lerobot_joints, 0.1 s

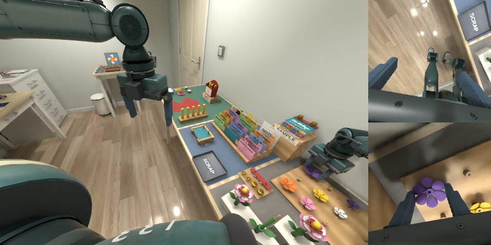R joints 80 38 -102 41 -81 73 -119, 586 -416 40, -1 0 -100, -86 -51 1, 52. L joints -29 130 51 119 127 -85 54, 353 222 341, 0 0 -100, 0 -100 0, 110. Torso joints 430. Base. Camera 111 29 550, 74 27 -62, 34 -94 0
{"right_j1.pos": 80.1, "right_j2.pos": 38.4, "right_j3.pos": -102.0, "right_j4.pos": 41.1, "right_j5.pos": -81.4, "right_j6.pos": 72.7, "right_j7.pos": -118.6, "right_grip.pos": 48, "left_j1.pos": -29.3, "left_j2.pos": 130.1, "left_j3.pos": 50.9, "left_j4.pos": 119.0, "left_j5.pos": 126.5, "left_j6.pos": -84.8, "left_j7.pos": 54.4, "left_grip.pos": 100, "t1.pos": 430.2, "forward.pos": 0.0, "left.pos": 0.0, "turn_left.pos": 0.0}

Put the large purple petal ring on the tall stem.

{"right_j1.pos": 83.8, "right_j2.pos": 42.8, "right_j3.pos": -102.5, "right_j4.pos": 49.8, "right_j5.pos": -82.7, "right_j6.pos": 74.7, "right_j7.pos": -114.2, "right_grip.pos": 47, "left_j1.pos": -29.3, "left_j2.pos": 130.1, "left_j3.pos": 50.9, "left_j4.pos": 119.1, "left_j5.pos": 126.5, "left_j6.pos": -84.8, "left_j7.pos": 54.4, "left_grip.pos": 100, "t1.pos": 430.2, "forward.pos": 0.0, "left.pos": 0.1, "turn_left.pos": 0.0}
